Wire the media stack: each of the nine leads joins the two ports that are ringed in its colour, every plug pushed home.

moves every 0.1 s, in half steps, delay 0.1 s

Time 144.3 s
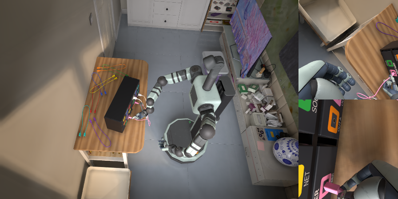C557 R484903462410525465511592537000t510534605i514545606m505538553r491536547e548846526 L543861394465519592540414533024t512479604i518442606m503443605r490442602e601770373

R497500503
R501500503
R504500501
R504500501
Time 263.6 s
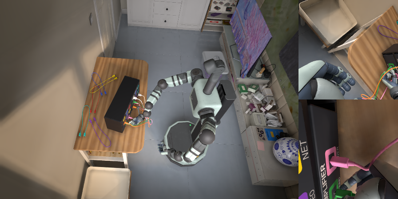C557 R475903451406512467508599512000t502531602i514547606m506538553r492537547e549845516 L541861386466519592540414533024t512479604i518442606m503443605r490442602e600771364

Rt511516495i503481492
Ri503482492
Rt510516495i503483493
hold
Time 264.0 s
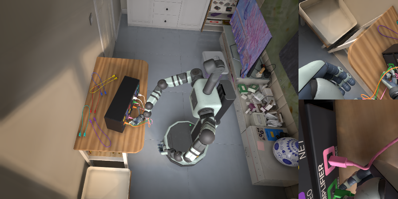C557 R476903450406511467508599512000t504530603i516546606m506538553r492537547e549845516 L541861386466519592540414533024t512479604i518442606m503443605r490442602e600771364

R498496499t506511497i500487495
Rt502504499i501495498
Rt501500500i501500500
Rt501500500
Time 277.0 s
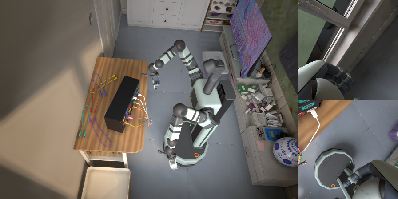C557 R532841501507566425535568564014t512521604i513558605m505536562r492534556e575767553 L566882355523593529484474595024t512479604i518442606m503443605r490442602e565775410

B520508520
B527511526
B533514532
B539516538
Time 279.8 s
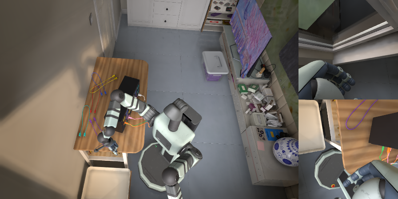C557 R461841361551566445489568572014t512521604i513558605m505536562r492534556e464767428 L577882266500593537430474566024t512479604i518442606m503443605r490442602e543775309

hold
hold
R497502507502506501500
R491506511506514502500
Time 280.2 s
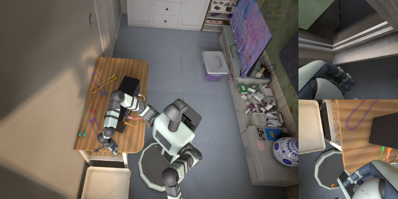C557 R461841361551566445489568572014t512521604i513558605m505536562r492534556e464767428 L577882266500593537430474566024t512479604i518442606m503443605r490442602e543775309

R484510519509524504500
R476514527511532504500
R469518535516540504500
R464520541518546503500
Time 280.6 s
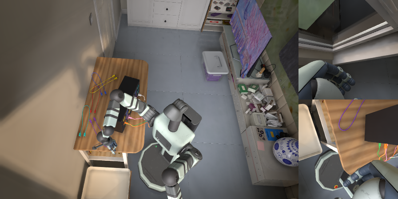C557 R457843365540571442500564577014t512521604i513558605m505536562r492534556e463768431 L577882266500593537430474566024t512479604i518442606m503443605r490442602e543775309

R461522543521550502500
R459524542520550499500
R459524542519550497500
R459526544517552496500
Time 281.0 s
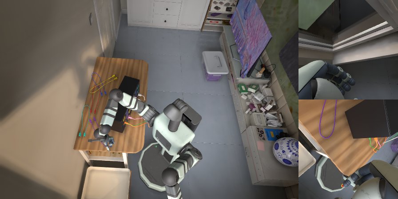C557 R447849373518579442529552580014t512521604i513558605m505536562r492534556e461771433 L577882266500593537430474566024t512479604i518442606m503443605r490442602e543775309

R455528547517552494500
R455528548516550493500
R454530550515550491500
R452532556515552491500
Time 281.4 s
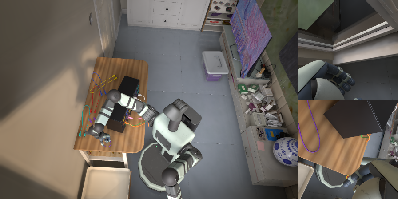C557 R437855383501586449561540568014t512521604i513558605m505536562r492534556e457776435 L577882266500593537430474566024t512479604i518442606m503443605r490442602e543775309

R447536561514550493500
R447540567514550493500
R445544573517548496500
R445548577520542497500e483528482
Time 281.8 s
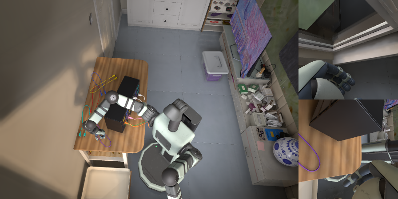C557 R424863397489591460585529543014t512521604i513558605m505536562r492534556e453783438 L577882266500593537430474566024t512479604i518442606m503443605r490442602e543775309

R447550582528534500500
R453550585535526503500
R460550583541514506500
R467550582545504505500
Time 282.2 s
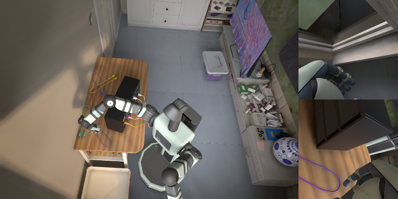C557 R411876418481597487595521523014t512521604i513558605m505536562r492534556e448792429 L577882266500593537430474566024t512479604i518442606m503443605r490442602e543775309

R474548576549496507500
R482544571551490508500
R488542566553486508500
R492542563552484510500
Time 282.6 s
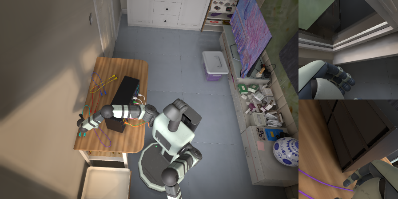C557 R405886433478596518593516532014t512521604i513558605m505536562r492534556e446801418 L577882266500593537430474566024t512479604i518442606m503443605r490442602e543775309

R494540558550484509500
R496538559549484511500
R497534550543484511500
R500528543537486509500 L502500501
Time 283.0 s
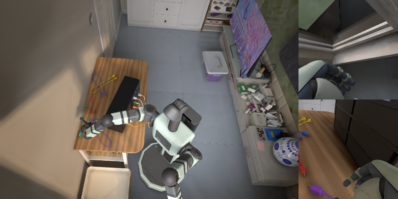C557 R403895448467580550588507547014t512521604i513558605m505536562r492534556e446816409 L577882266500593537430474566024t512479604i518442606m503443605r490442602e543775309

R502520531527490507500
R503512519517494505500
R503504510
hold
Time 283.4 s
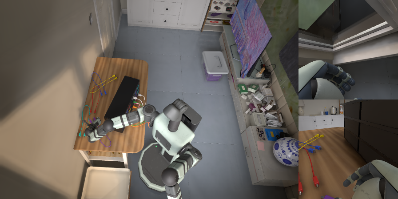C557 R402900455459566562584500555014t512521604i513558605m505536562r492534556e447827406 L577882266500593537430474566024t512479604i518442606m503443605r490442602e543775309

hold
R504498501500500500500
hold
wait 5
R500506506
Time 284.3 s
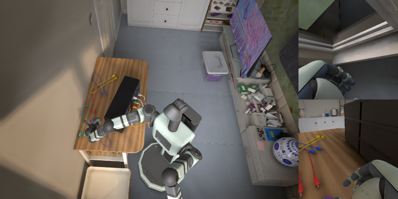C557 R402900456459566563584500555014t512521604i513558605m505536562r492534556e447828406 L577882266500593537430474566024t512479604i518442606m503443605r490442602e543775309

R493518512
R491532516
R490538513500498500500
R494534509
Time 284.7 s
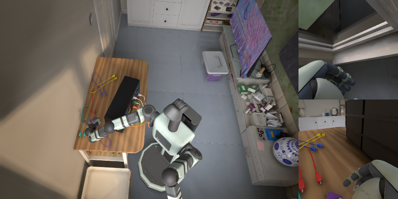C557 R400905458459566563584500555014t512521604i513558605m505536562r492534556e448834407 L577882266500593537430474566024t512479604i518442606m503443605r490442602e543775309

R501526503
R504516501
R504508501
hold
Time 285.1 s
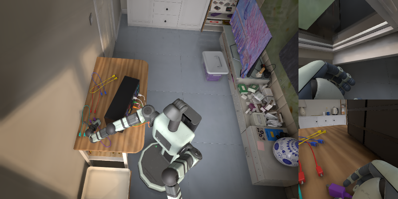C557 R399910459459566563583500555014t512521604i513558605m505536562r492534556e450842408 L577882266500593537430474566024t512479604i518442606m503443605r490442602e543775309

hold
hold
R502500501t500504500i500497500
R503504503t500505500i500496500
R503504503500498500500t500505500i500496500
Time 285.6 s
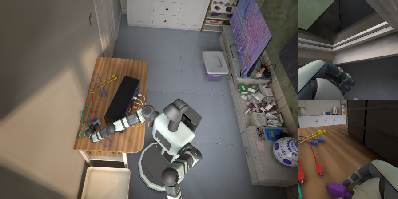C557 R399911459458566563583500555012t512522604i513557605m505536562r492534556e451843408 L577882266500593537430474566024t512479604i518442606m503443605r490442602e543775309

Rt500504500i500496500
Rt500504500i500496500
Rt500504500i500495500
Rt500504500i500495500
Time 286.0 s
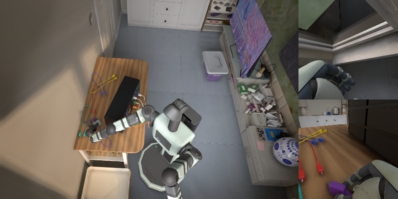C557 R399912459458566563583500556004t513528605i513553605m505536562r492534556e451844408 L577882266500593537430474566024t512479604i518442606m503443605r490442602e543775309

Rt500501500i500499500
Rt500507498i501493498r500500499
Rt501513496i502487496m500500497r500500497
Rt502517494i503483494
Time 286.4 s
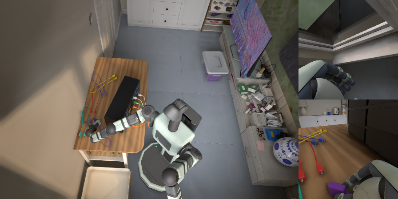C557 R399912459458566563583500556002t512529605i513551606m505537562r492534555e451844408 L577882266500593537430474566024t512479604i518442606m503443605r490442602e543775309

R504496501
R504494501m500500497r500500498
R504490501r500500498
R504482501m500500497r500500498
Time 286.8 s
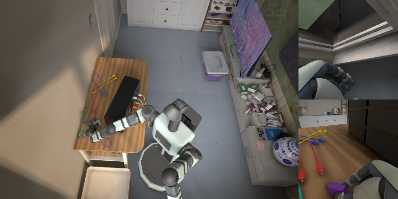C557 R399911459458566563583500556001t513530605i514550606m505537558r492534552e450844408 L577882266500593537430474566024t512479604i518442606m503443605r490442602e543775309

R504472500
R504460501m500500497r500500498
R504454501
R504460501
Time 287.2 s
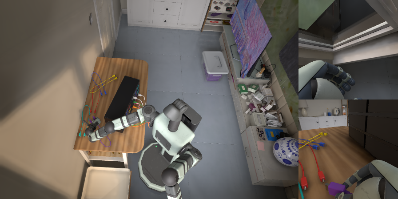C557 R399905459458566562583500556001t513530605i514550606m505537556r492534550e448837408 L577882266500593537430474566024t512479604i518442606m503443605r490442602e543775309

R504472501m500501498r500501498
R502484501
hold
hold
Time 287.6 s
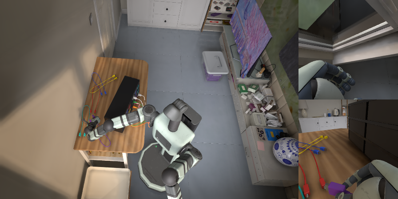C557 R399900459458566562583500556002t513530605i514550606m505538553r492535548e447830408 L577882266500593537430474566024t512479604i518442606m503443605r490442602e543775309

Rr500501499
L501498503
R505492498498496499500 L491498507502500505500
R506486491495490496500 L478496513506502513500
R507476483491480490500 L460492525508502523500
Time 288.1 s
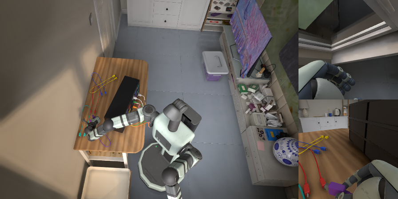C557 R399899459457567561582500558002t513530605i514550606m505538553r492536547e447829408 L575881267498592538430471566024t512479604i518442606m503443605r490442602e543775309

R509466473489472485500 L441490534511502530500
R509458463486464481500 L424488545516504541500
R509454456484460481500e511402500 L413486549518504546500
R512454449483460482500 L409486549517504548500
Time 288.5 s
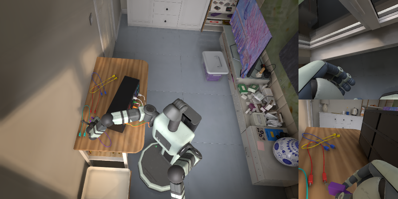C557 R400891450453578540563497578002t513530605i514550606m505538553r492536547e447806409 L557879277473583549445445563024t512479604i518442606m503443605r490442602e553766310

R515454441481460484500 L406486551519504549500
R518456434476464486500 L405488552519504549500
R520458430471472491500 L407488553517504548500
R523462427467480497500 L405488552517504548500e529516464
